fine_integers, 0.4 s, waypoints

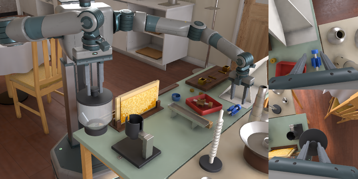R 693 -188 374, 0 0 -100, 0 -100 0, 35. L 619 709 77, -4 14 -99, 97 23 0, 60. Base. Camera 1532 -477 849, -77 42 -47, 46 89 3
69319,-18813,37393,31397,78,-16,3488,61891,70878,7682,-18713,-23712,-1375,6021,0,0,0

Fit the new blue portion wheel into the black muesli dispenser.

69309,-18804,37482,31413,78,-11,2489,62286,71612,5437,-18699,-23712,-1389,6021,5,-6,-1
